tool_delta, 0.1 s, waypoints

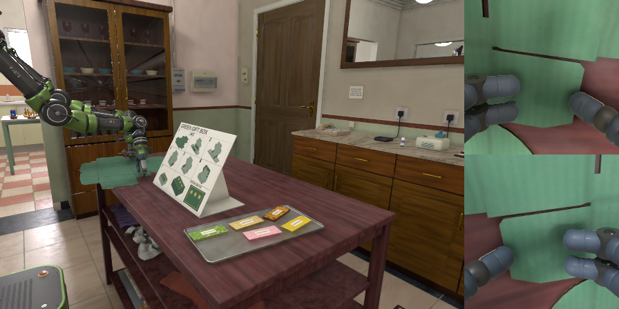R -430 419 1318, -8 99 15, -45 -17 88, 37, tips 0 -30 132, 12 24 131, -12 24 131. L -580 419 1614, 7 99 -15, -45 17 88, 37, tips 0 30 132, 12 -25 130, -12 -25 130. Base. Camera 431, 0 24 97, 100 -1 0

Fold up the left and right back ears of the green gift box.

R502521463478500501485t500509496i500500500m500500500 L502478464522500500486t500491497i500500500m500500500 B500500500
